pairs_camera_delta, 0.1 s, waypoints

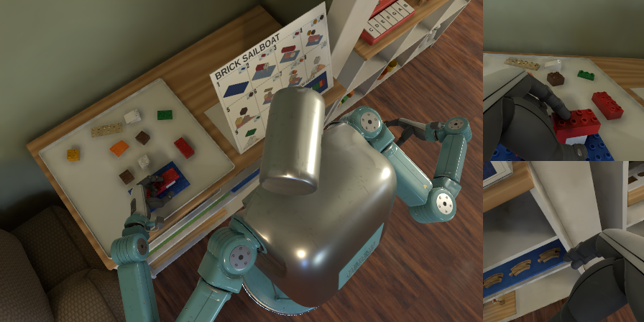R 492 -73 1222, -78 52 34, -17 -71 68, 96, tips 15 -12 123, 21 106 124, 4 106 125. L -222 75 1014, 54 -26 80, 65 73 -20, 22, tips 15 -21 124, 18 -72 125, 7 -43 74. Base. Camera 1823, 6 -36 -93

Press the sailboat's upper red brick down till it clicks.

R: position x=-1 y=-1 z=-1 rotation rx=+0.0 ry=+0.2 rz=-0.1 thumb thumb_x=+0 thumb_y=+0 thumb_z=+0 | L: position x=+6 y=-3 z=-9 rotation rx=-3.3 ry=+2.8 rz=+2.0 grip=+1 thumb thumb_x=+0 thumb_y=+0 thumb_z=+0 index index_x=-3 index_y=-2 index_z=+0 middle middle_x=+0 middle_y=+0 middle_z=+0 | base forward=+0 left=+0 turn_left=-0.1
